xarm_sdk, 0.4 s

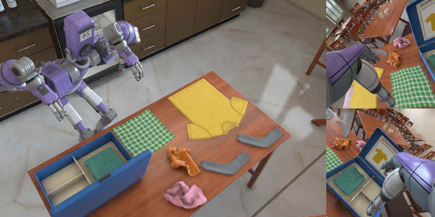R 419 -396 468, 0 0 -100, 100 0 0, 96, tips 15 -12 123, 21 106 124, 4 106 125, -13 107 122. L 518 -12 458, 0 0 -100, -100 0 0, 96, tips 15 12 123, 21 -106 124, 4 -106 125, -13 -107 122. Base. Camera 1277 -801 1486, -36 53 -77, 80 60 3
right.set_servo_cartesian([418.6, -396.5, 468.1, 180.0, -0.1, 89.9])
right.set_gripper_position(850)
right.move_thumb(14.9, -12.0, 123.1)
right.move_index(21.1, 105.6, 124.2)
right.move_middle(3.9, 106.3, 125.3)
right.move_ring(-12.6, 106.7, 121.6)
left.set_servo_cartesian([518.3, -11.8, 458.2, 180.0, 0.0, -90.0])
left.set_gripper_position(850)
left.move_thumb(15.1, 12.0, 123.1)
left.move_index(21.1, -105.7, 124.2)
left.move_middle(4.0, -106.2, 125.3)
left.move_ring(-12.5, -106.9, 121.5)
base.move(0.0, 0.0, 0.0)

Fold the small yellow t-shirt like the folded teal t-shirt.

right.set_servo_cartesian([418.2, -396.5, 468.2, 180.0, 0.0, 89.9])
left.set_servo_cartesian([518.0, -11.8, 458.3, 180.0, 0.0, -90.0])
base.move(23.1, 68.3, -1.8)
